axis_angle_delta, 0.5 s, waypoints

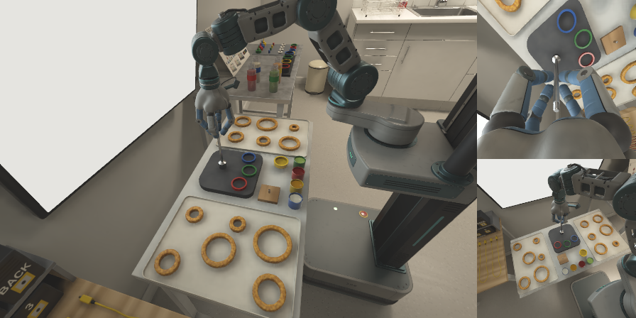R 624 153 205, 0 0 -100, -18 98 0, 20, tips 0 -20 157, 19 0 158, 0 19 158, -19 0 157. Base. Camera 351 716 632, 25 -69 -67, -96 -29 -6

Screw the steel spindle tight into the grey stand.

position: 0.0 0.0 0.1; rotation: 0.00 0.00 1.00 51.2; gripper: 2.0; thumb: 0.0 0.0 0.0; index: 0.0 0.0 0.0; middle: 0.0 0.1 -0.1; ring: 0.0 0.0 0.0
base: 0.0 0.0 0.0
